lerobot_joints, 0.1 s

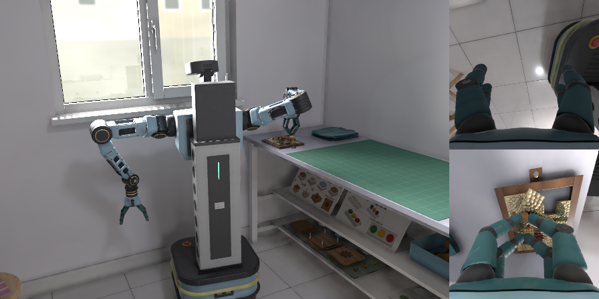R joints 62 138 -59 122 -67 88 75, 205 -523 826, 0 -1 -100, -6 100 -1, 7, tips 19 -10 131, 19 13 131, -19 6 130, -19 -6 130. L joints 55 104 -134 127 -156 32 -30, 100 394 458, 0 0 -100, 0 -100 0, 112, tips 19 66 131, 19 -66 131, -19 -66 131, -19 66 131. Torso joints 453. Base. Camera -1837 407 1365, 93 -24 -28, -26 -97 -2
{"right_j1.pos": 62.0, "right_j2.pos": 138.3, "right_j3.pos": -59.0, "right_j4.pos": 121.7, "right_j5.pos": -67.1, "right_j6.pos": 88.3, "right_j7.pos": 75.3, "right_grip.pos": 6, "right_thumb_x.pos": 18.6, "right_thumb_y.pos": -9.9, "right_thumb_z.pos": 130.8, "right_index_x.pos": 18.6, "right_index_y.pos": 13.1, "right_index_z.pos": 130.9, "right_middle_x.pos": -18.6, "right_middle_y.pos": 5.6, "right_middle_z.pos": 130.4, "right_ring_x.pos": -18.6, "right_ring_y.pos": -5.9, "right_ring_z.pos": 130.3, "left_j1.pos": 55.4, "left_j2.pos": 103.6, "left_j3.pos": -134.0, "left_j4.pos": 127.3, "left_j5.pos": -156.3, "left_j6.pos": 31.6, "left_j7.pos": -30.1, "left_grip.pos": 100, "left_thumb_x.pos": 18.6, "left_thumb_y.pos": 66.1, "left_thumb_z.pos": 131.1, "left_index_x.pos": 18.6, "left_index_y.pos": -66.1, "left_index_z.pos": 131.0, "left_middle_x.pos": -18.6, "left_middle_y.pos": -66.1, "left_middle_z.pos": 131.0, "left_ring_x.pos": -18.6, "left_ring_y.pos": 66.1, "left_ring_z.pos": 131.0, "t1.pos": 453.3, "forward.pos": 0.0, "left.pos": 0.0, "turn_left.pos": 0.0}

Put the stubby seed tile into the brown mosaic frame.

{"right_j1.pos": 66.4, "right_j2.pos": 141.7, "right_j3.pos": -60.3, "right_j4.pos": 127.0, "right_j5.pos": -66.8, "right_j6.pos": 90.2, "right_j7.pos": 108.3, "right_grip.pos": 0, "right_thumb_x.pos": 18.6, "right_thumb_y.pos": -2.4, "right_thumb_z.pos": 128.0, "right_index_x.pos": 18.6, "right_index_y.pos": 0.6, "right_index_z.pos": 126.0, "right_middle_x.pos": -18.6, "right_middle_y.pos": -4.1, "right_middle_z.pos": 125.8, "right_ring_x.pos": -18.6, "right_ring_y.pos": 3.5, "right_ring_z.pos": 126.0, "left_j1.pos": 55.5, "left_j2.pos": 103.5, "left_j3.pos": -134.1, "left_j4.pos": 127.2, "left_j5.pos": -156.4, "left_j6.pos": 31.6, "left_j7.pos": -30.0, "left_grip.pos": 100, "left_thumb_x.pos": 18.6, "left_thumb_y.pos": 66.1, "left_thumb_z.pos": 131.0, "left_index_x.pos": 18.6, "left_index_y.pos": -66.1, "left_index_z.pos": 131.0, "left_middle_x.pos": -18.6, "left_middle_y.pos": -66.1, "left_middle_z.pos": 131.0, "left_ring_x.pos": -18.6, "left_ring_y.pos": 66.1, "left_ring_z.pos": 131.0, "t1.pos": 453.7, "forward.pos": 0.0, "left.pos": 0.0, "turn_left.pos": 0.0}
